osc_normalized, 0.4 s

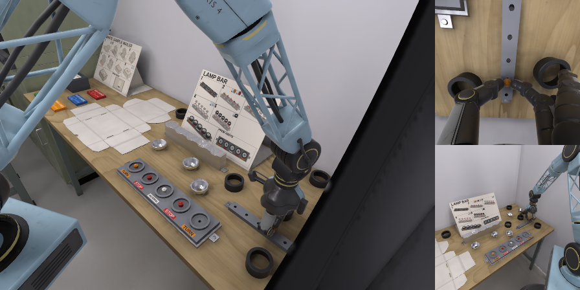R 421 -515 897, 1 0 -100, 90 -43 1, 11, tips 0 -18 176, 30 108 170, 0 16 178, -30 106 170. Camera -55 -470 1487, 79 22 -58, 30 -95 4

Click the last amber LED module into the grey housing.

[-0.052, 0.289, 0.189, 0.000, 0.000, 0.000, 1.00, 0.000, 0.000, 0.000, 0.000, -0.017, 0.006, 0.000, 0.000, 0.000, 0.000, -0.044, 0.021]
